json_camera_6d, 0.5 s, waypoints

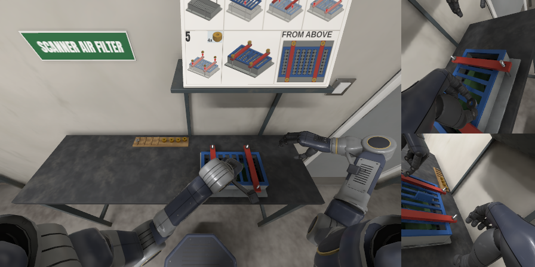R 377 75 604, -31 45 84, -76 -65 7, 65, tips 15 7 124, 21 86 126, 4 87 125, -12 87 122, -28 89 109. L 122 184 570, 0 66 75, -62 59 -52, 7, tips 15 -31 125, 15 -62 125, 6 -45 63, -10 -43 56, -22 -42 51. Base. Head 0 49. Camera 685, 0 -66 -75
{"right": {"position": [0.377, 0.075, 0.604], "rotation": [-0.574, 0.613, -0.543, -0.758, -0.648, 0.070], "gripper": 0.065, "thumb": [0.015, 0.007, 0.124], "index": [0.021, 0.086, 0.126], "middle": [0.004, 0.087, 0.125], "ring": [-0.012, 0.087, 0.122], "little": [-0.028, 0.089, 0.109]}, "left": {"position": [0.122, 0.184, 0.570], "rotation": [0.782, 0.468, -0.412, -0.624, 0.586, -0.517], "gripper": 0.007, "thumb": [0.015, -0.031, 0.125], "index": [0.015, -0.062, 0.125], "middle": [0.006, -0.045, 0.063], "ring": [-0.010, -0.043, 0.056], "little": [-0.022, -0.042, 0.051]}, "base": [0.000, 0.000, 0.000], "head": [0.001, 0.850]}

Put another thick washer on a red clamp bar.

{"right": {"position": [0.377, 0.075, 0.603], "rotation": [-0.574, 0.613, -0.544, -0.758, -0.648, 0.070], "gripper": 0.064, "thumb": [0.015, 0.006, 0.124], "index": [0.021, 0.086, 0.126], "middle": [0.004, 0.087, 0.125], "ring": [-0.013, 0.087, 0.122], "little": [-0.028, 0.089, 0.109]}, "left": {"position": [0.209, 0.196, 0.566], "rotation": [0.625, 0.581, -0.522, -0.781, 0.470, -0.411], "gripper": 0.000, "thumb": [0.016, -0.041, 0.122], "index": [0.017, -0.054, 0.122], "middle": [0.006, -0.045, 0.063], "ring": [-0.010, -0.043, 0.056], "little": [-0.021, -0.042, 0.051]}, "base": [0.000, 0.000, 0.000], "head": [0.000, 0.849]}
